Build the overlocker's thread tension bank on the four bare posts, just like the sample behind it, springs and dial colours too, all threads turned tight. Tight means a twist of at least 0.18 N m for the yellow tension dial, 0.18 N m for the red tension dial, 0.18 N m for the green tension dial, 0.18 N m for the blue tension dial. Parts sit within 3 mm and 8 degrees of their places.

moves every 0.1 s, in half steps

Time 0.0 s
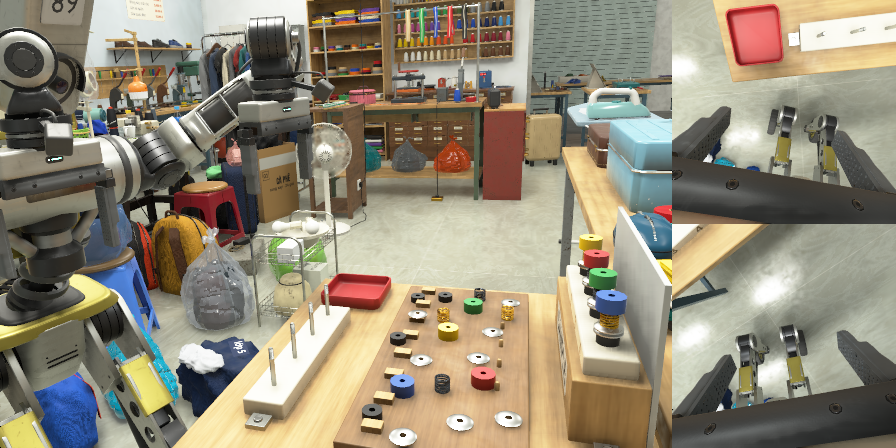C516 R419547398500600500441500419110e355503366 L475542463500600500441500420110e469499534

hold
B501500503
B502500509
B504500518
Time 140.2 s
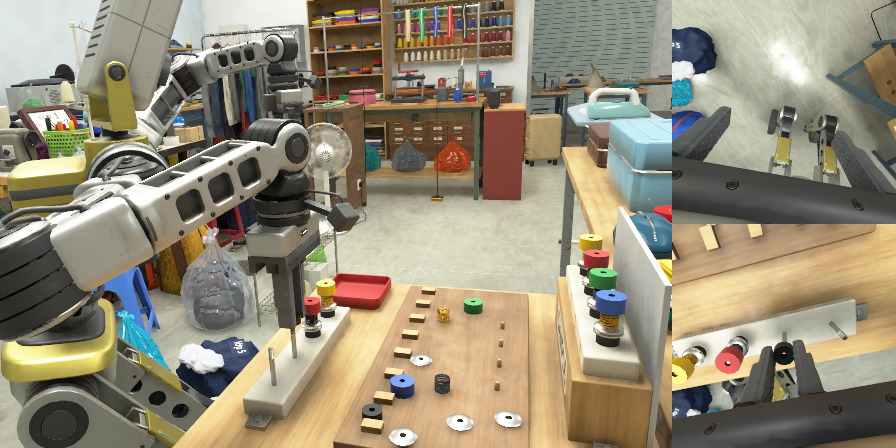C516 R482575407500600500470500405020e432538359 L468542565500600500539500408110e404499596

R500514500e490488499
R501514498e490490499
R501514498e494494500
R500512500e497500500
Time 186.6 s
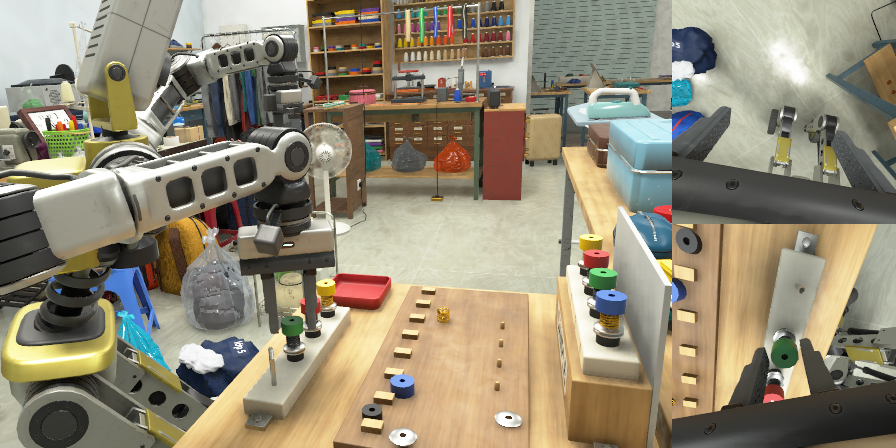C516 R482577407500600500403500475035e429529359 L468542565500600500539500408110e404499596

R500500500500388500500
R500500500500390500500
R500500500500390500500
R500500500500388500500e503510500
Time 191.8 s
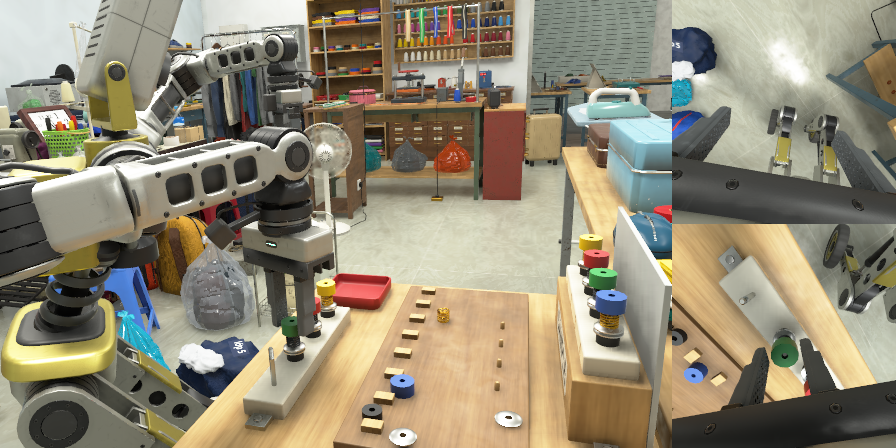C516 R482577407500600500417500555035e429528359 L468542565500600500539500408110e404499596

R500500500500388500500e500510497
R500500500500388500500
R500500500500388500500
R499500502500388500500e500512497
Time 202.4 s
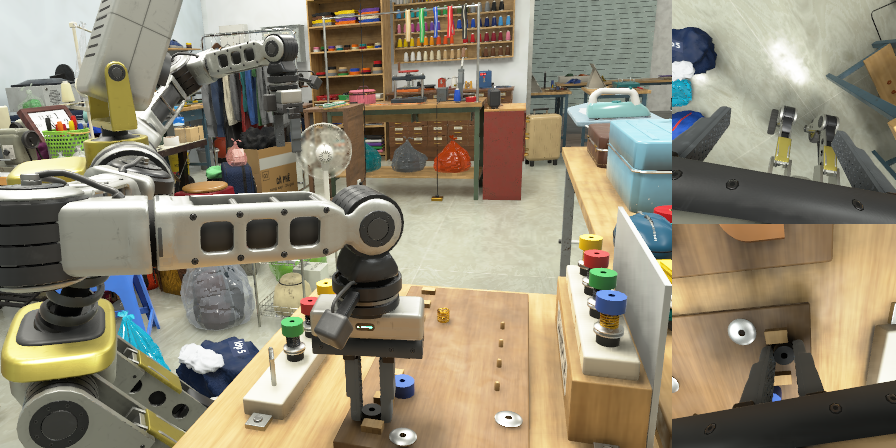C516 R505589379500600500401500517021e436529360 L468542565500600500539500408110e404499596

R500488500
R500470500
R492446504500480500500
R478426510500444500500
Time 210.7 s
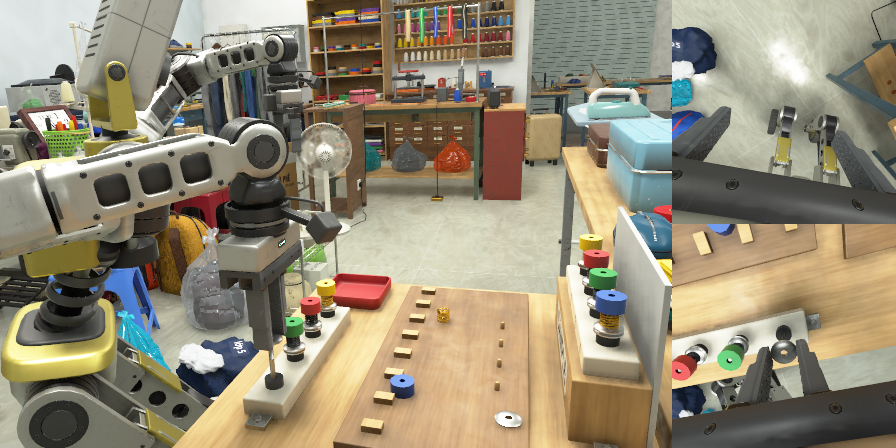C516 R477573392500600500470500405026e413528361 L468542565500600500539500408110e404499596

R499506502
hold
hold
R501504498
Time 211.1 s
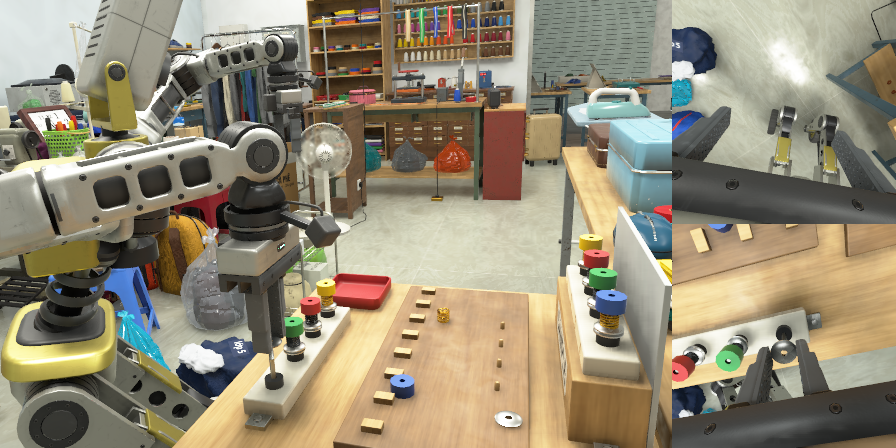C516 R477574392500600500470500405026e413528361 L468542565500600500539500408110e404499596

R501510498
R500514500
R500514500
R500514500
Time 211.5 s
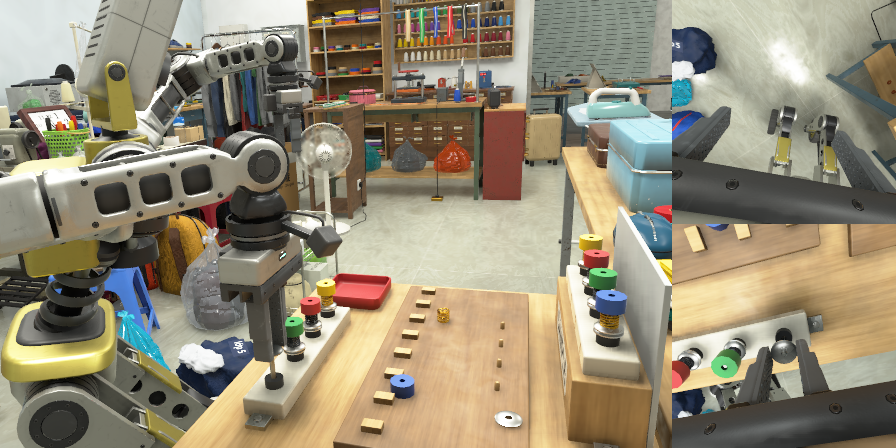C516 R477576392500600500470500405026e412528361 L468542565500600500539500408110e404499596

R500514500
R500512500
R500508500
R500504500
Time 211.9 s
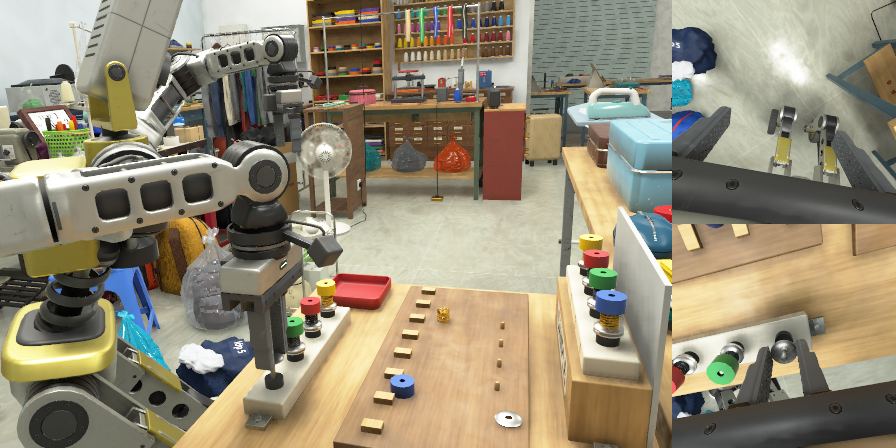C516 R477579392500600500470500405026e412528361 L468542565500600500539500408110e404499596

hold
hold
R500508500
R500516500e498508499
R500520500
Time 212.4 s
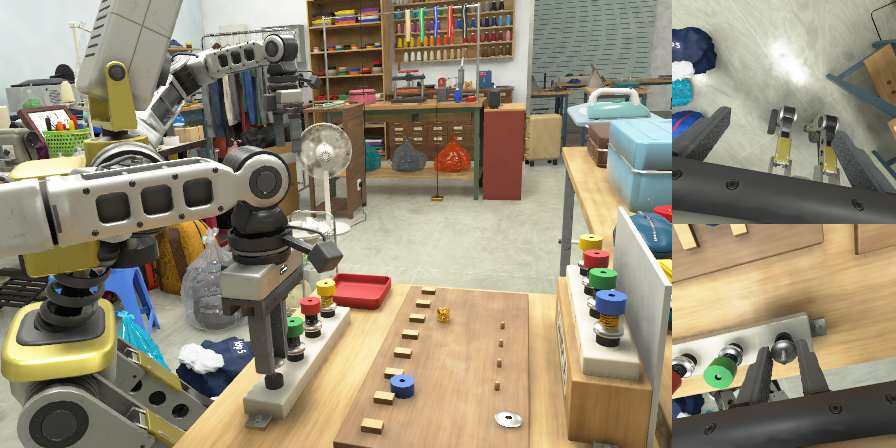C516 R477581392500600500470500405026e412528361 L468542565500600500539500408110e404499596

R500520500
R500516500
R500510500500500500510
R500504500500500500509
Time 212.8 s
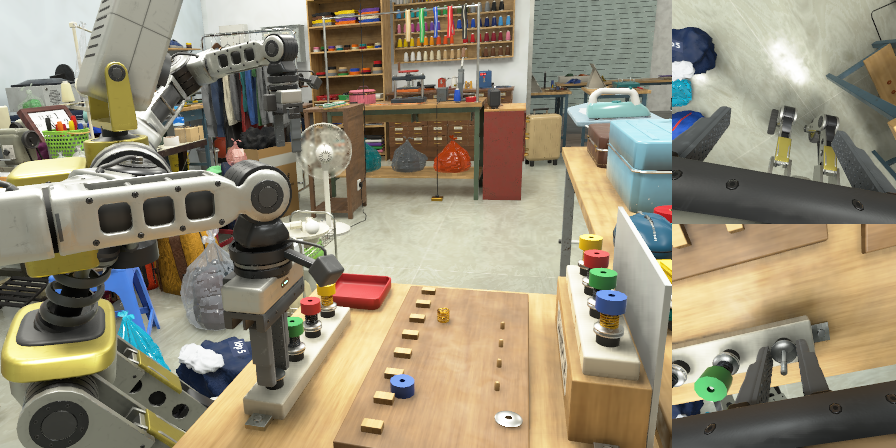C516 R477584392500600500470500405028e412529361 L468542565500600500539500408110e404499596

hold
hold
R500496500
R500480500
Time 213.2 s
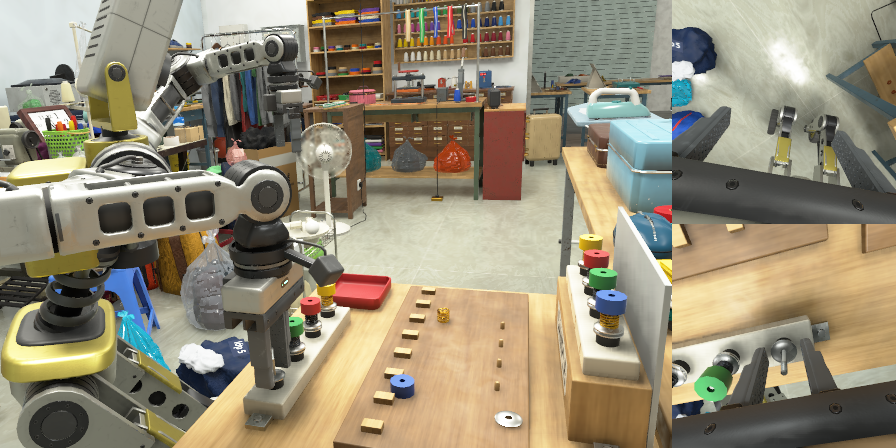C516 R477584392500600500470500405035e412528361 L468542565500600500539500408110e404499596

R503458500
R521440494
R544434488
R575454480
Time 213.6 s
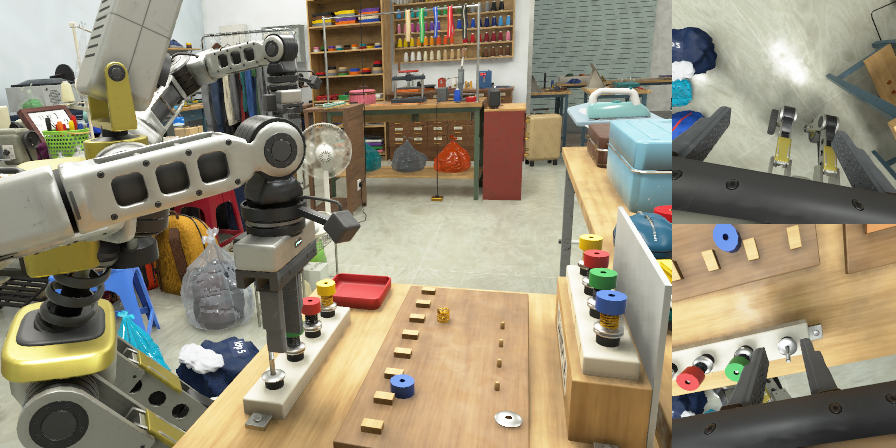C516 R482572391500600500470500405035e417528360 L468542565500600500539500408110e404499596

R597482475
R607498473e601512499
R608502471e598520505
R610502470
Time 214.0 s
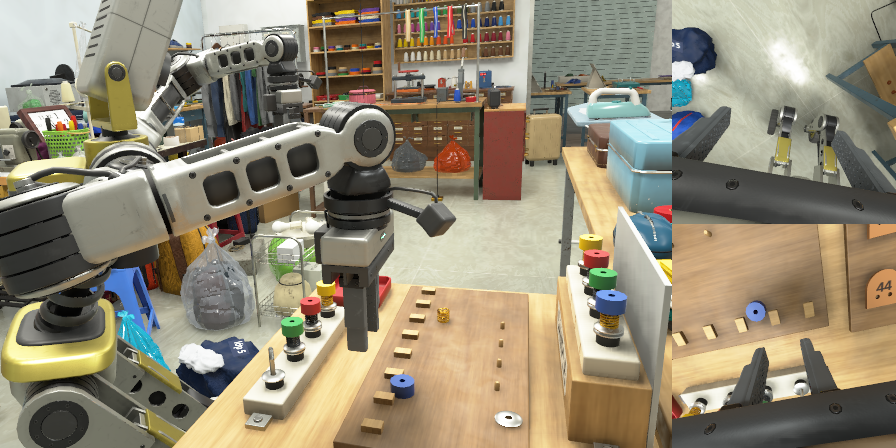C516 R507570384499600501470500405035e438530360 L468542565500600500539500408110e404499596

R610504470
R608510471
R607516473
R600530475
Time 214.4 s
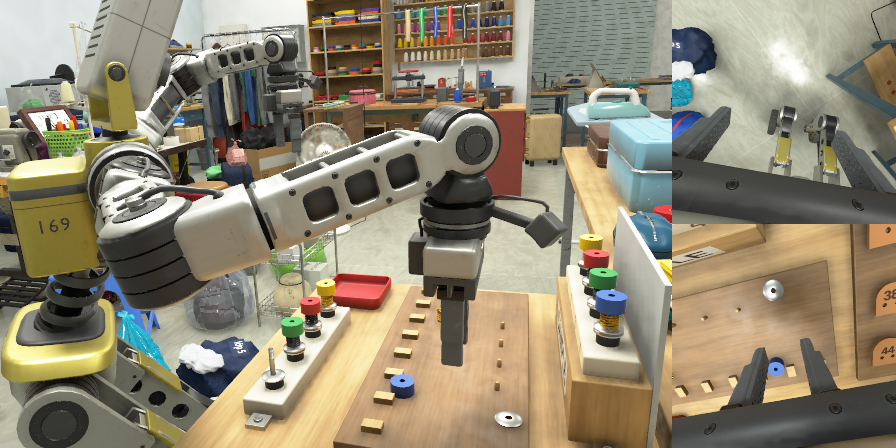C516 R527571379499600501470501405035e459536365 L468542565500600500539500408110e404499596

R586542476
R558544481
R529538490
R511528496
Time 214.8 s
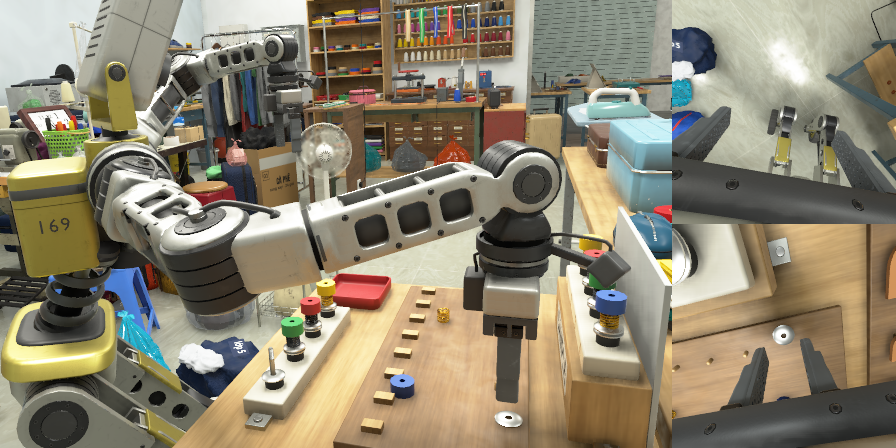C516 R540581375499600500470500405035e470540371 L468542565500600500539500408110e404499596

R504516498
hold
hold
hold
R500516500
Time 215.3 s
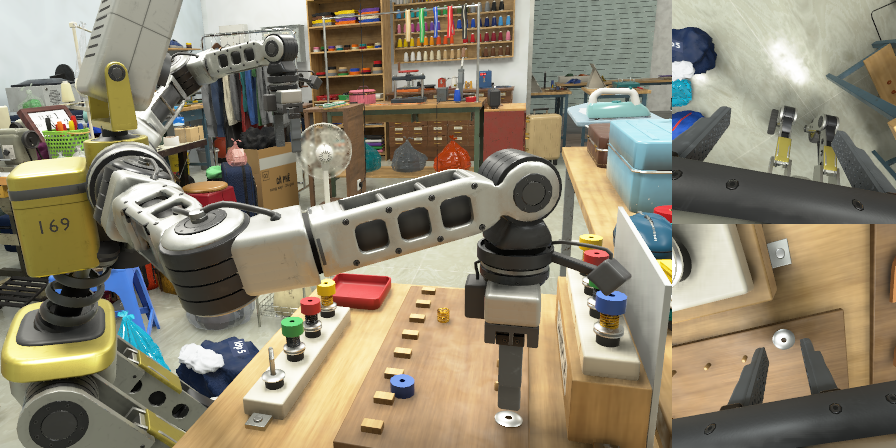C516 R541582375500600500470500405035e470540371 L468542565500600500539500408110e404499596

R500532500
R500534500
R500528500
R500518500
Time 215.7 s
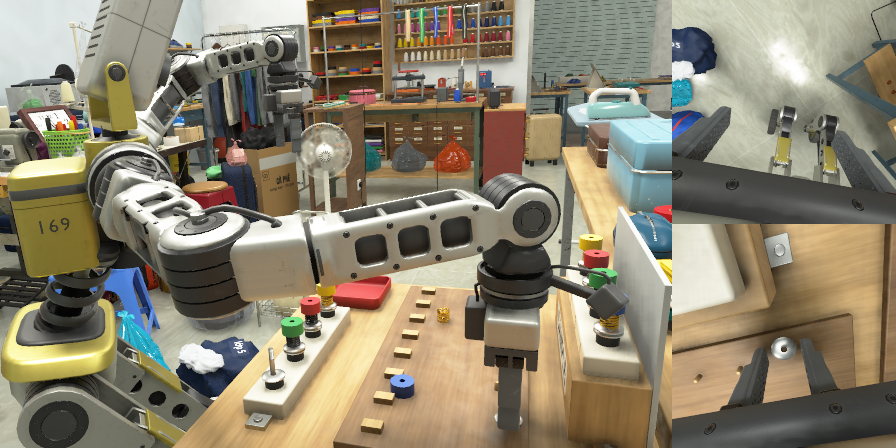C516 R541588375500600500470500405035e469541371 L468542565500600500539500408110e404499596

R500508500
R500502500
hold
R500500500500500500464
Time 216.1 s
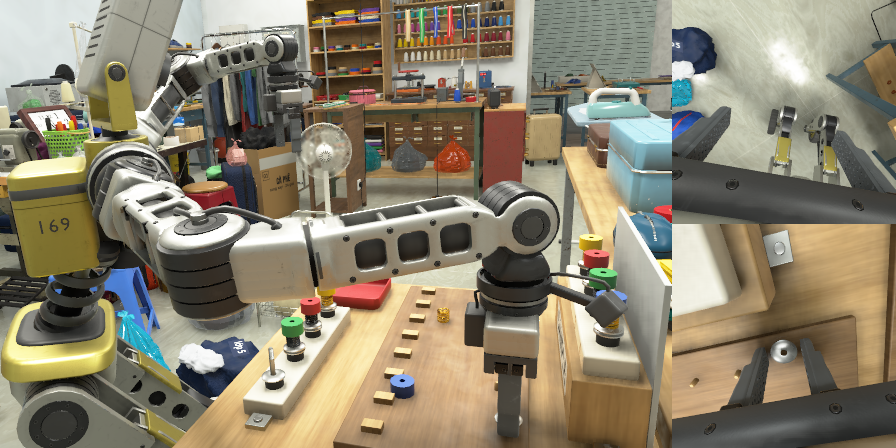C516 R541590375500600500470500405035e469541371 L468542565500600500539500408110e404499596

hold
hold
R500500500
R500490500
R500470500
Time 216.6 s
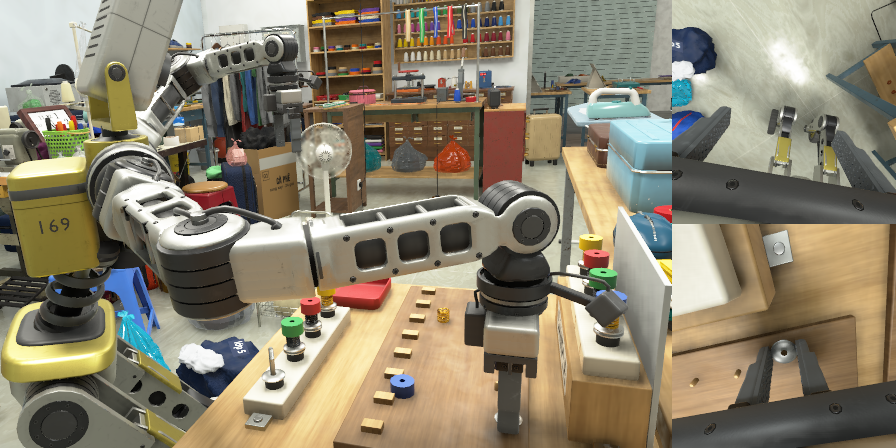C516 R541589375500600500470500405026e469541371 L468542565500600500539500408110e404499596

R489442504
R471420507
R446420512
R419444521
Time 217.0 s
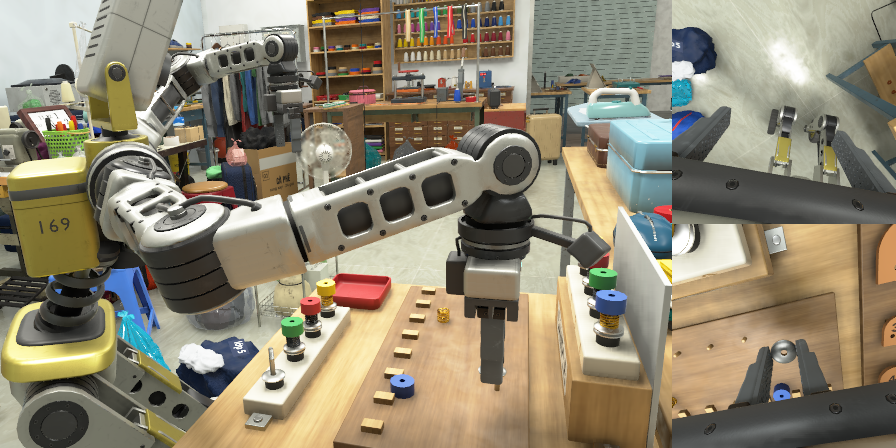C516 R536576376500600500470500405026e465538368 L468542565500600500539500408110e404499596

R401470527
R393490527e406466465
R392500529e403474473
R390502530e402480480
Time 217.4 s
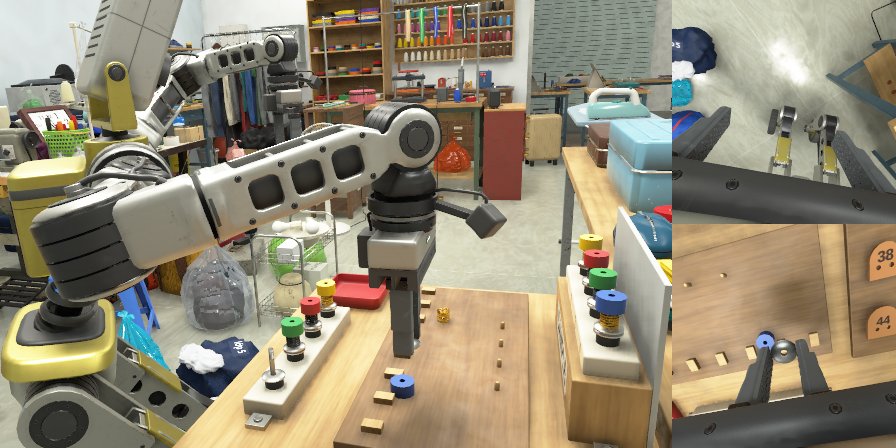C516 R512570383501600499470499405026e445531361 L468542565500600500539500408110e404499596

R390502530
R390502530
R395504529
R406506525
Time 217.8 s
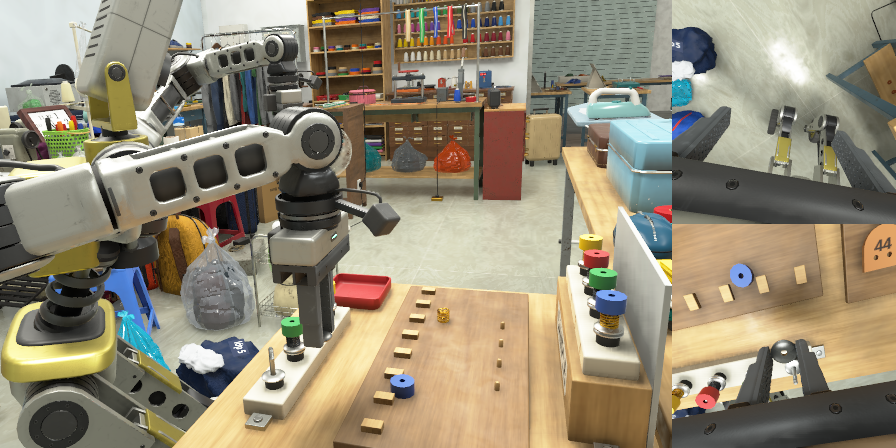C516 R492570388501600499470499405026e424527360 L468542565500600500539500408110e404499596

R427508522
R452512514
R475514508
R489512504
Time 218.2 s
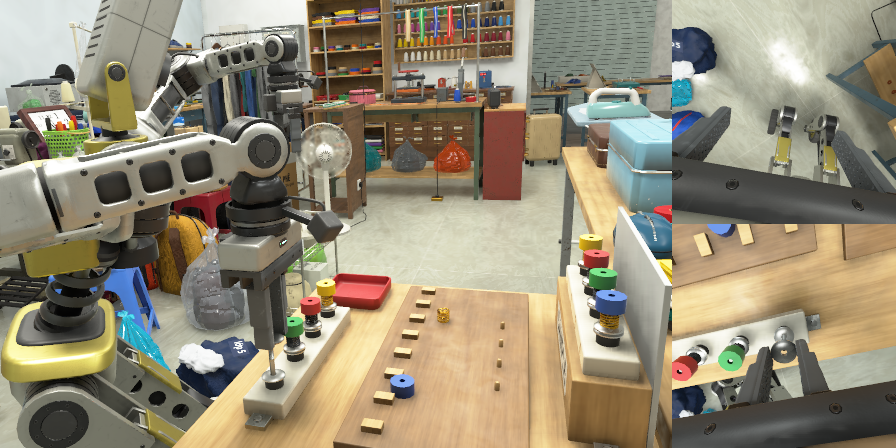C516 R478572392500600500470500405026e413527361 L468542565500600500539500408110e404499596

R497508500
R500504500
hold
hold
R500504500
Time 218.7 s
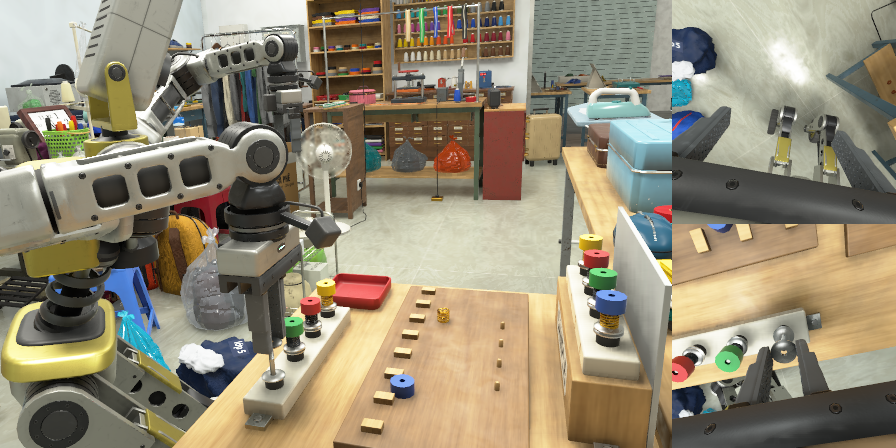C516 R477574392500600500470500405026e413527361 L468542565500600500539500408110e404499596

R500508500
R500512500
R500514500
R500516500
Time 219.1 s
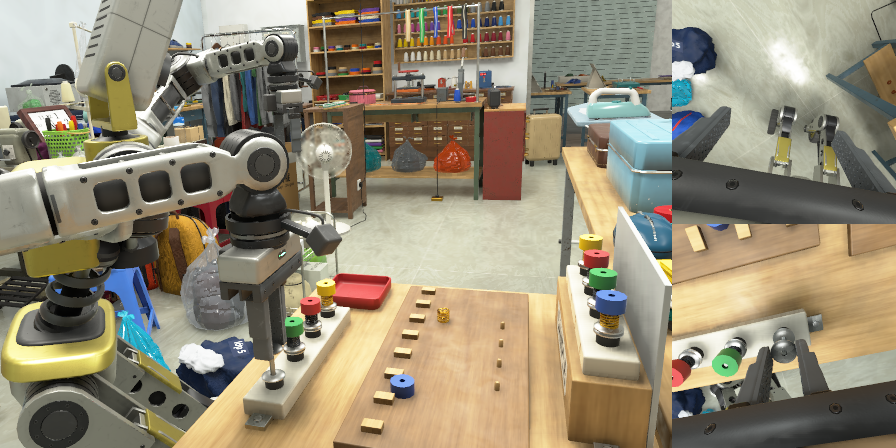C516 R477576392500600500470500405026e412527361 L468542565500600500539500408110e404499596

R500514500
R500510500
R500508500
hold
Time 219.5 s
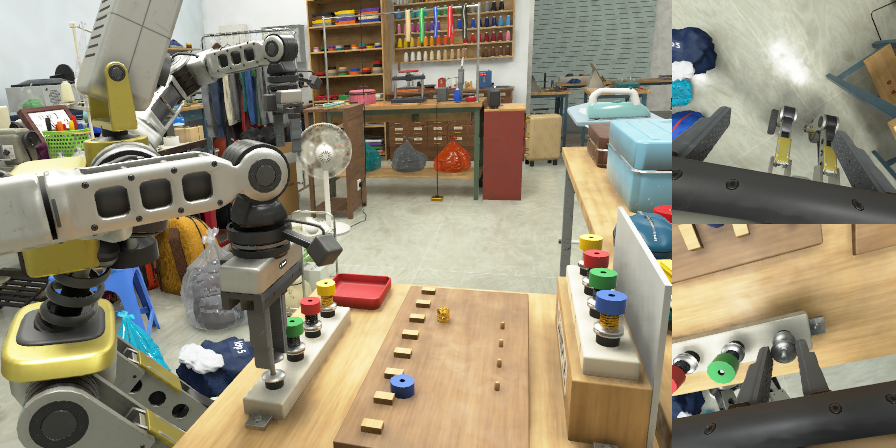C516 R477579392500600500470500405026e412527361 L468542565500600500539500408110e404499596

R500502500
hold
hold
R500512500e497508497
R500522500
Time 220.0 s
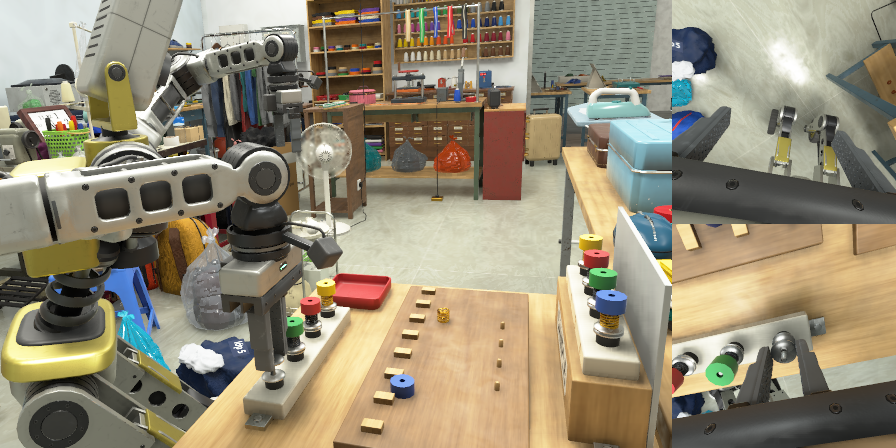C516 R477579392500600500470500405026e412528361 L468542565500600500539500408110e404499596

R500520500
R500514500500500500510
hold
hold
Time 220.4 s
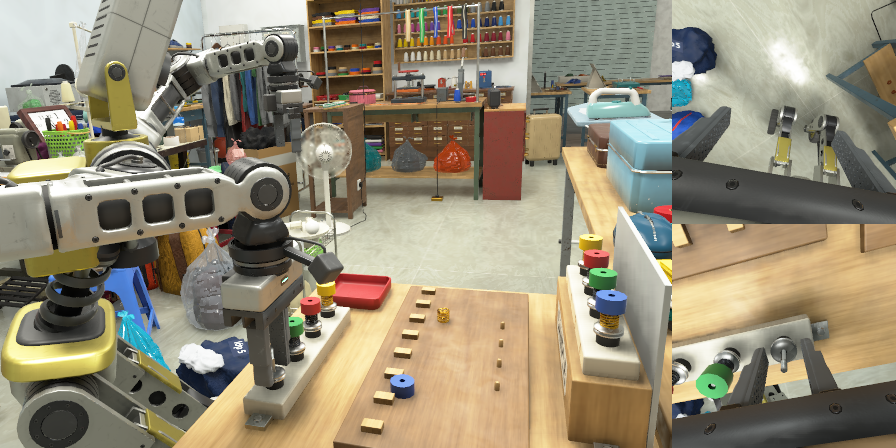C516 R477583392500600500470500405036e412528361 L468542565500600500539500408110e404499596

hold
R500496500
R500482500
R503464503
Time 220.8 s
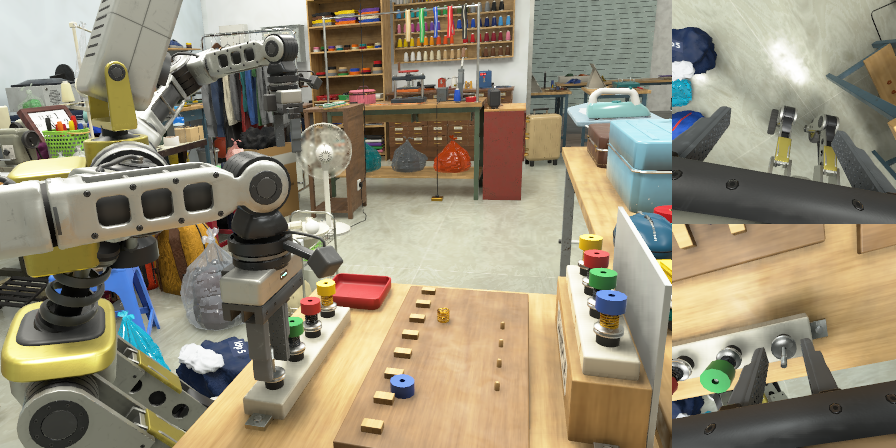C516 R477581392500600500470500405036e412528361 L468542565500600500539500408110e404499596

R517446511
R532438524500500500491
R555456541
R574480555
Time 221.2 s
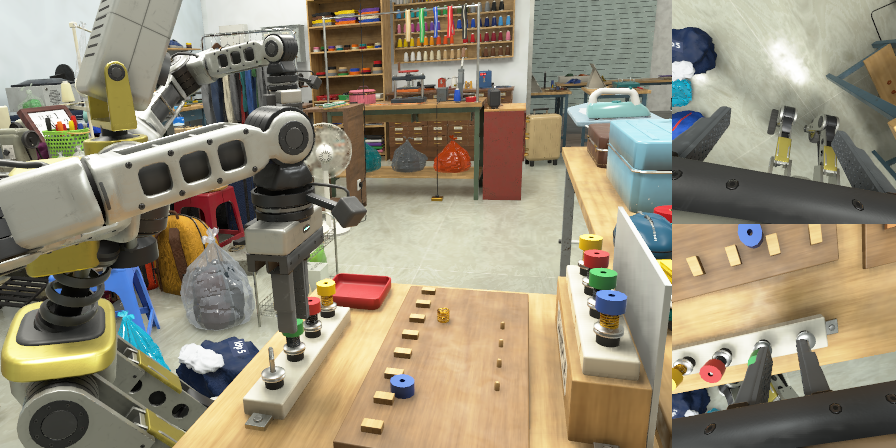C516 R484570397500600500470500405027e423527360 L468542565500600500539500408110e404499596

R583496563
R585500564
R583502563
R583502563
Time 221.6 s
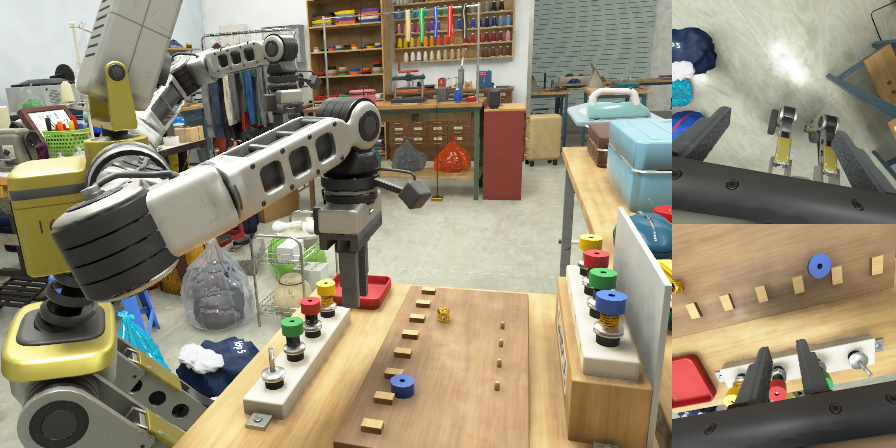C516 R504570412500600500470500405027e452532363 L468542565500600500539500408110e404499596

R582504564
R582506564
R582512561e590532561
R580518560e578524563
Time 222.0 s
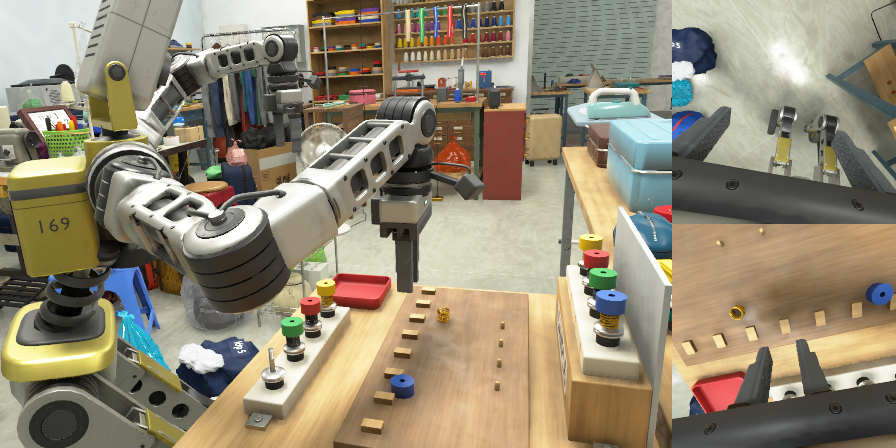C516 R522572426499600500470500405027e474541375 L468542565500600500539500408110e404499596

R574526555
R562536547
R539538531
R518532513
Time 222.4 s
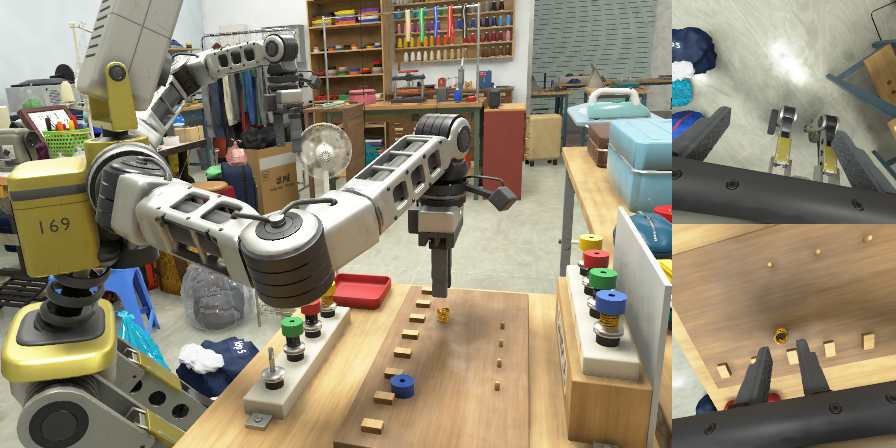C516 R533579435499600500470500405027e485546386 L468542565500600500539500408110e404499596

R506522502
R503514500
R500506500
hold
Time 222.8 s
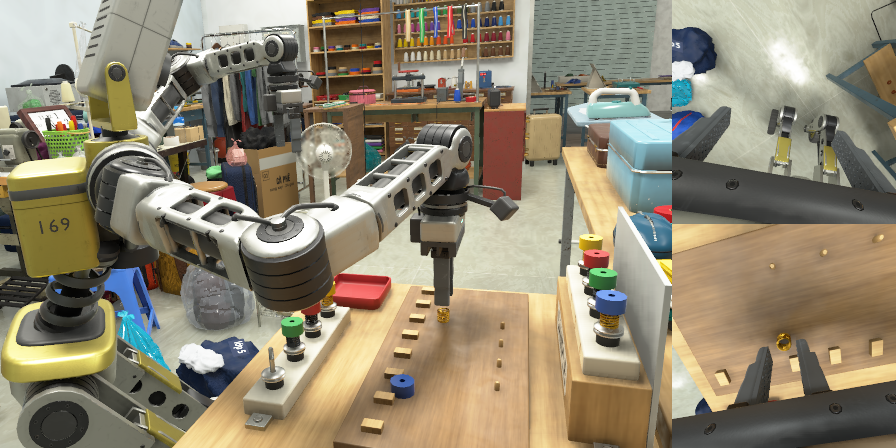C516 R534581435500600500470500405027e485547386 L468542565500600500539500408110e404499596

hold
hold
R500516500
R500530500
R498532499
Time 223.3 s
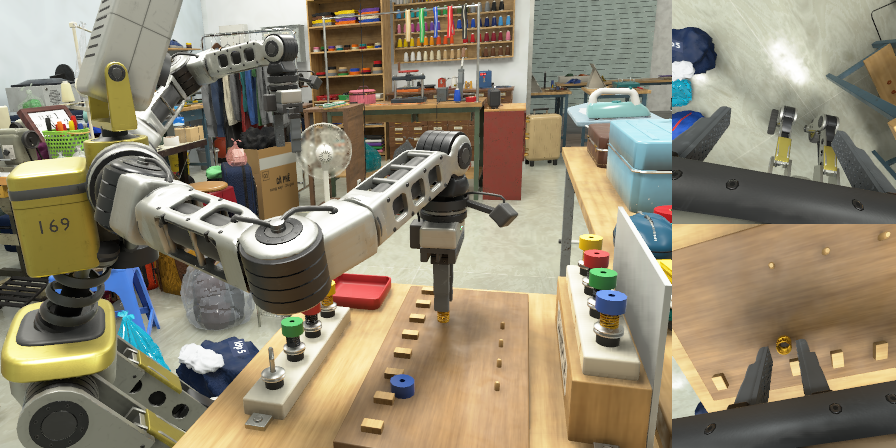C516 R534584435500600500470500405027e485547385 L468542565500600500539500408110e404499596

R500526500
R500518500
R500510500
R500504500
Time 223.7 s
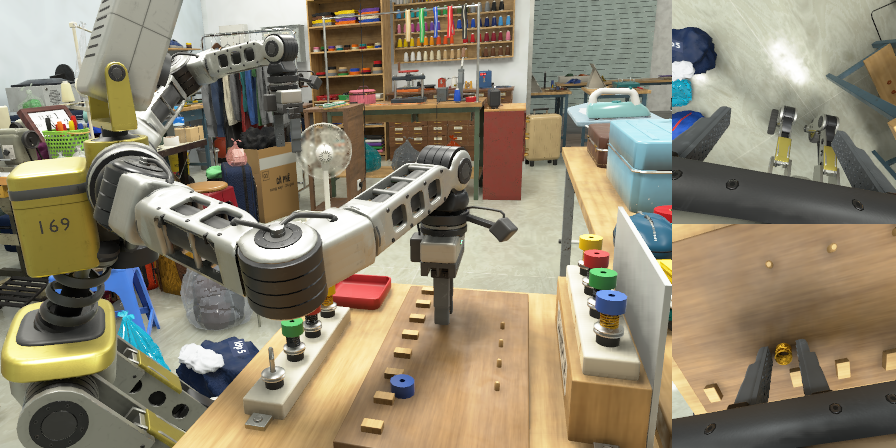C516 R534589435500600500470500405027e484548385 L468542565500600500539500408110e404499596

hold
R500500500500500500473
hold
hold
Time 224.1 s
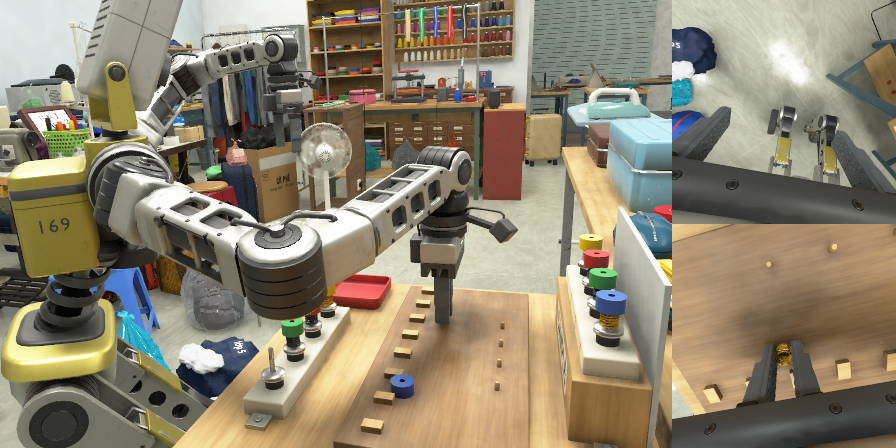C516 R534589435500600500470500405016e484548385 L468542565500600500539500408110e404499596

hold
R500496500
R500482500
R498462499
R488434492
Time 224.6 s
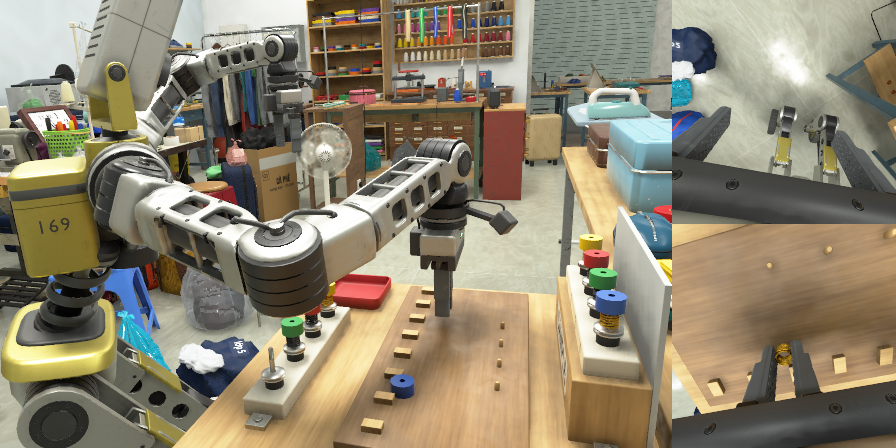C516 R534586435500600500470500405016e484547385 L468542565500600500539500408110e404499596

R473418482
R452430464
R432454448
R421478438
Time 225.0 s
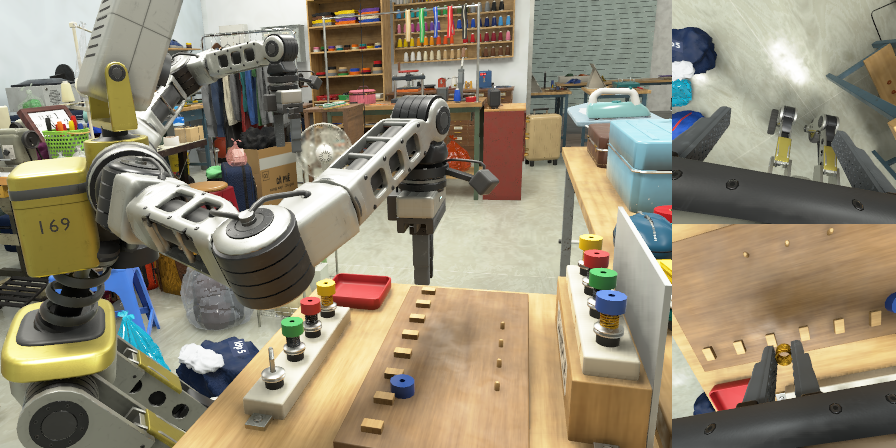C516 R524570427501600500470500405016e478542378 L468542565500600500539500408110e404499596

R417494437
R415500436
R415500436
R415500436
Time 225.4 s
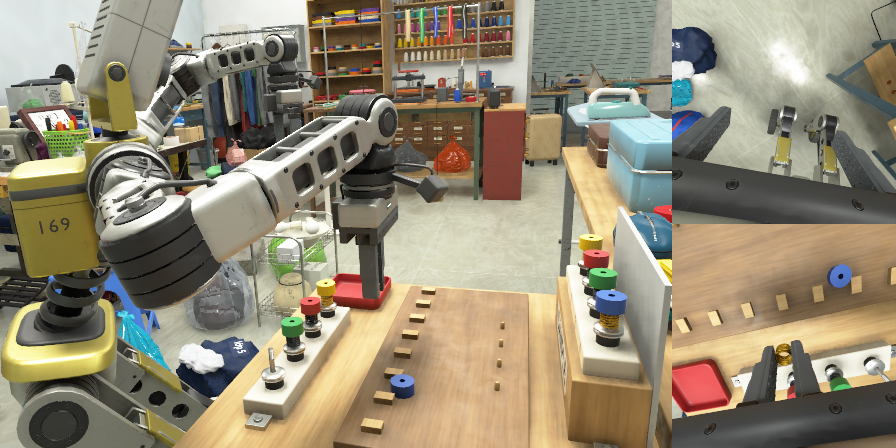C516 R506569414501600500470500405016e457534364 L468542565500600500539500408110e404499596

R415500436e378464468
R415500436
R418502439
R426504445
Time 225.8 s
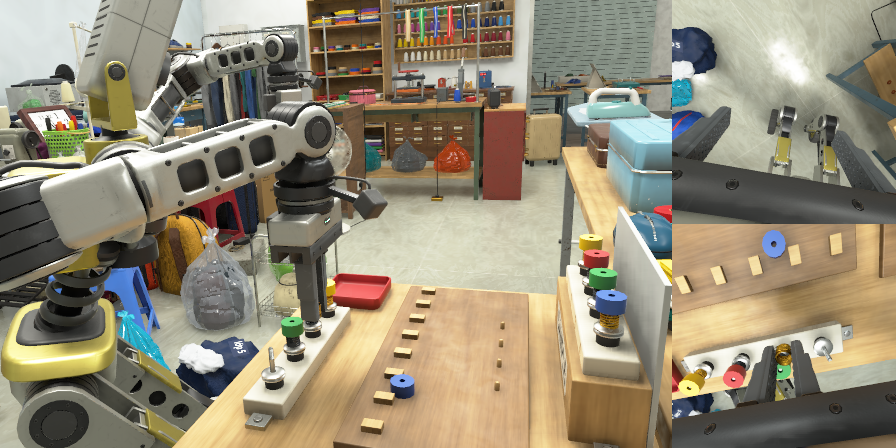C516 R487570400501600500470500405016e429527359 L468542565500600500539500408110e404499596

R439506454
R459510468
R474512481
R488510490
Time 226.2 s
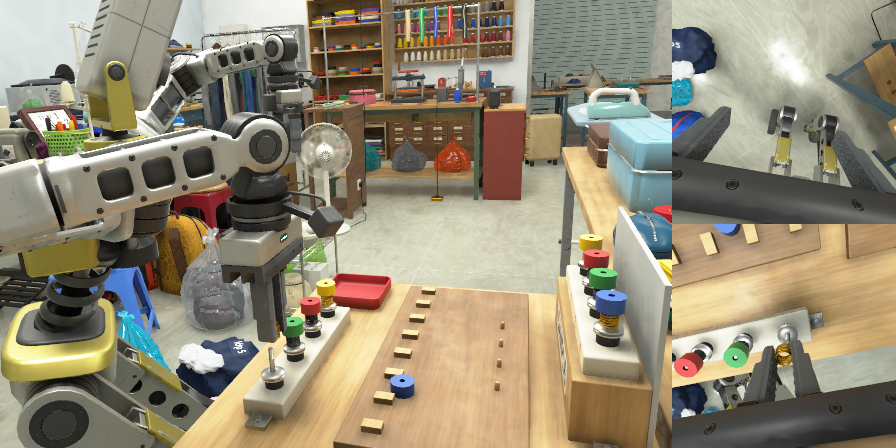C516 R478571393500600500470500405016e413526361 L468542565500600500539500408110e404499596

R497508495
R501506498
hold
hold
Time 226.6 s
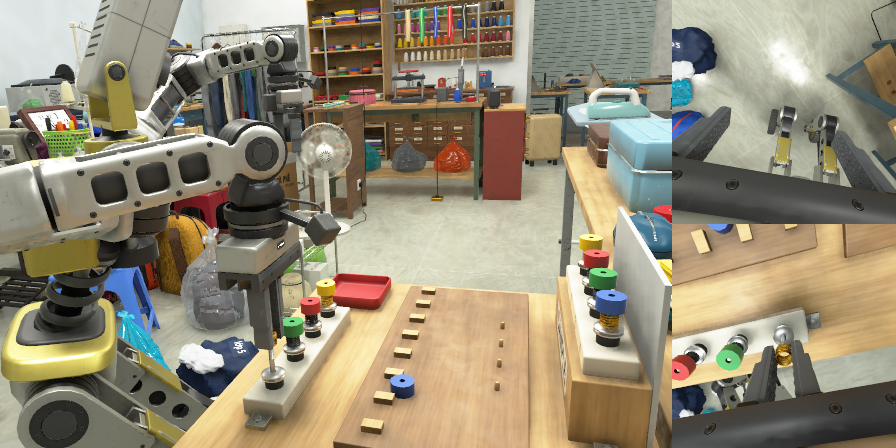C516 R477573392500600500470500405016e412526361 L468542565500600500539500408110e404499596

hold
R500504500
R500508500
R500512500
R500514500
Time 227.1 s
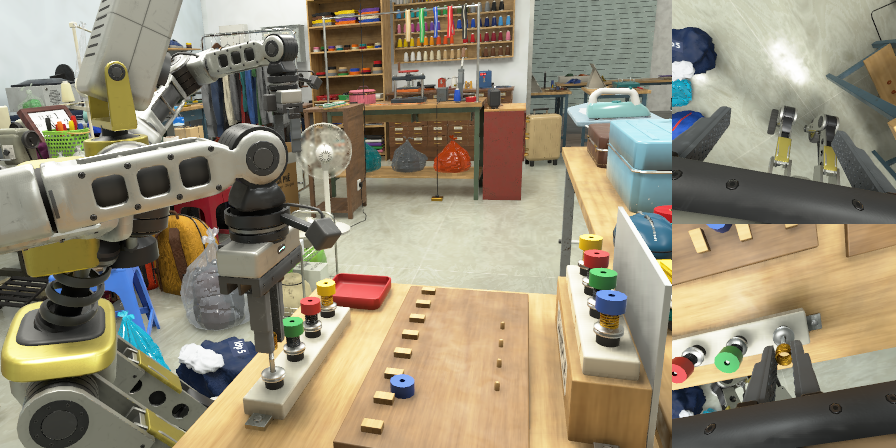C516 R477574392500600500470500405016e412526361 L468542565500600500539500408110e404499596

R500514500
R500512500
R500510500
R500510500
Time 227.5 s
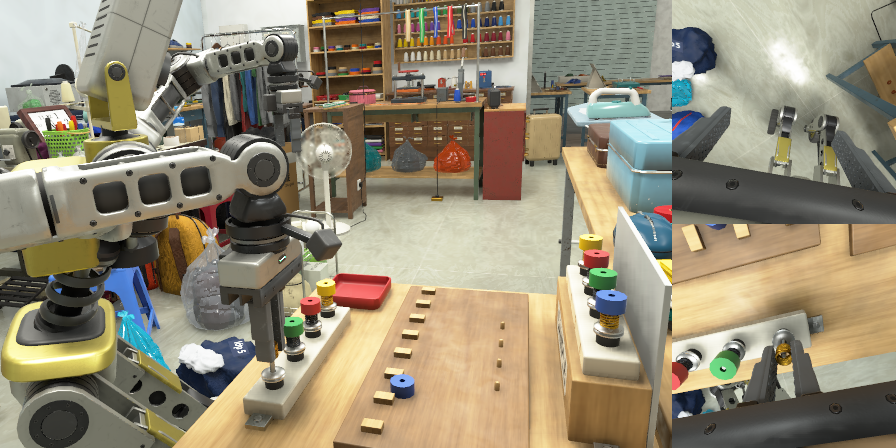C516 R477577392500600500470500405016e412526361 L468542565500600500539500408110e404499596

hold
hold
hold
R500508500
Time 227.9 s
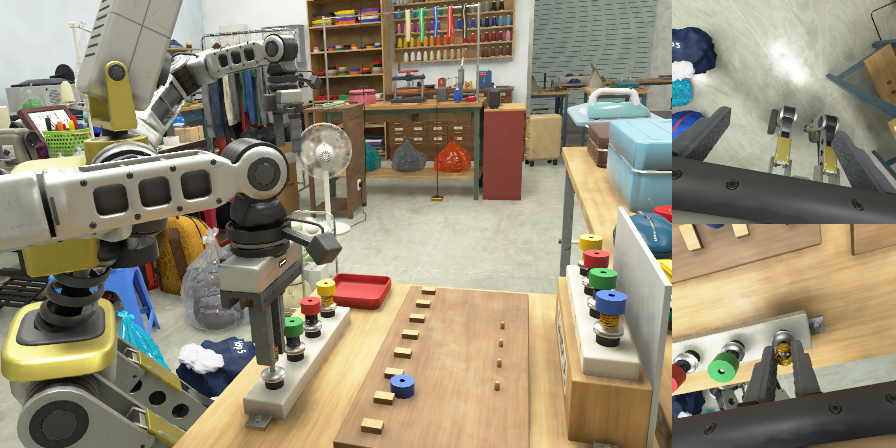C516 R477578392500600500470500405016e412526361 L468542565500600500539500408110e404499596

R500516500
R500516500
R500510500500500500510
R500504500500500500509
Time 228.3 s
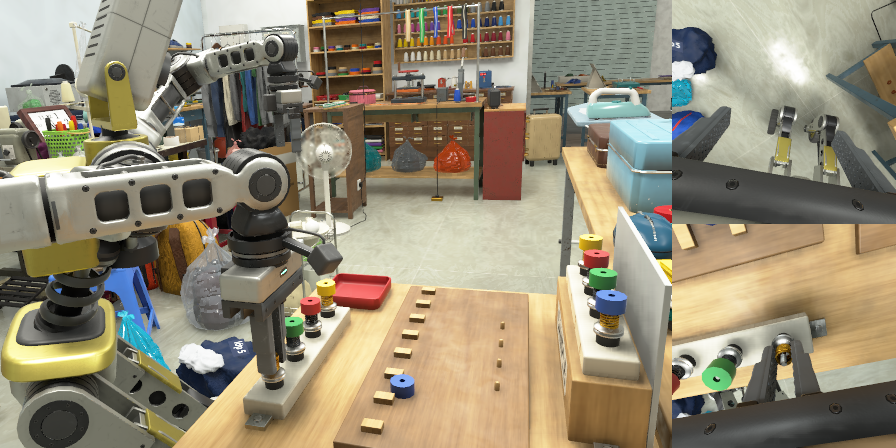C516 R477581392500600500470500405018e412526361 L468542565500600500539500408110e404499596

hold
hold
R500498500
R500482500e501508498
R506464500
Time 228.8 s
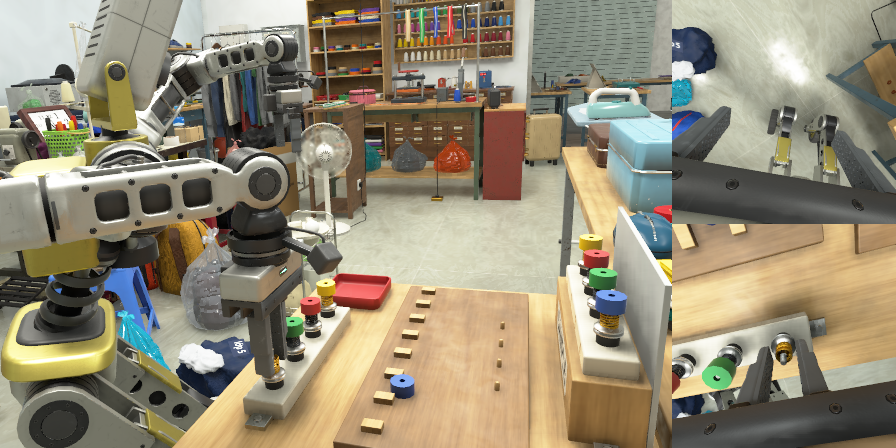C516 R477580392500600500470500405025e412527361 L468542565500600500539500408110e404499596

R527452499
R552450497500500500512
R578466498
R595488496
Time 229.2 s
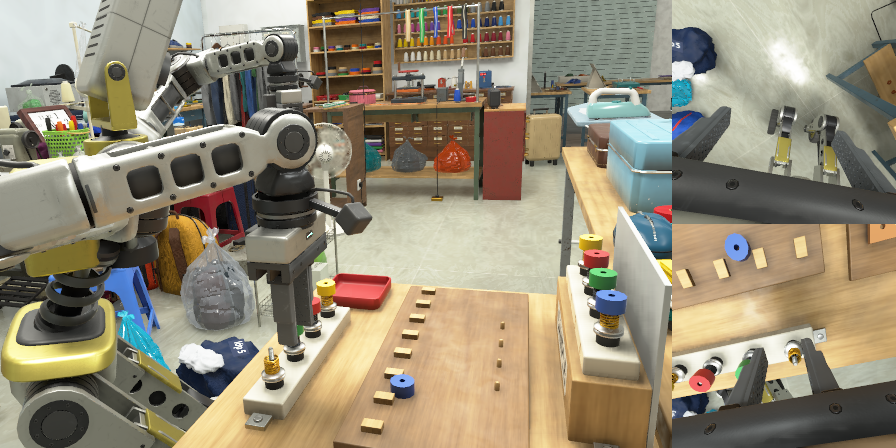C516 R488570392500600500470500405037e424527360 L468542565500600500539500408110e404499596

R603502496
R600508496
R588524496
R572538495
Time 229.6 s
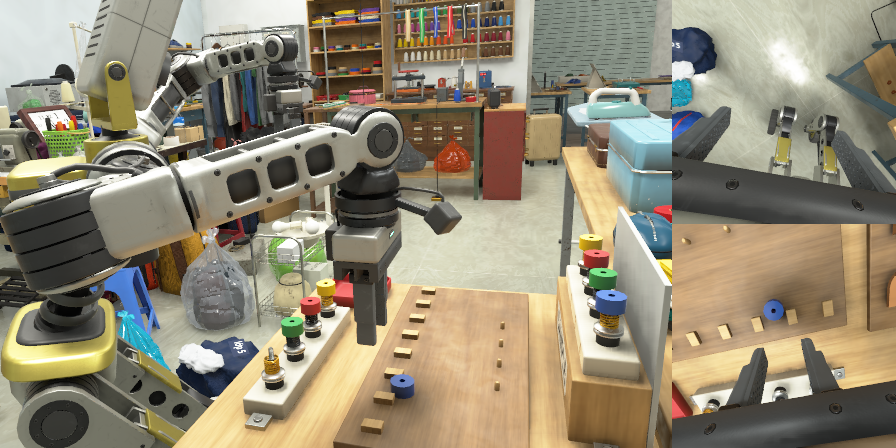C516 R509572391499600501470500405037e444530361 L468542565500600500539500408110e404499596

R544540498
R517534499
R504522498
R501512498
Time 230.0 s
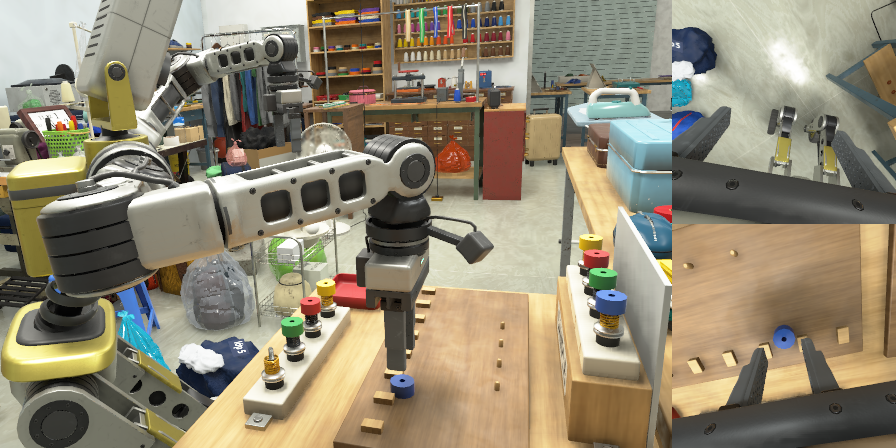C516 R514579390500600500470500405037e449531362 L468542565500600500539500408110e404499596

R500506500
hold
hold
hold
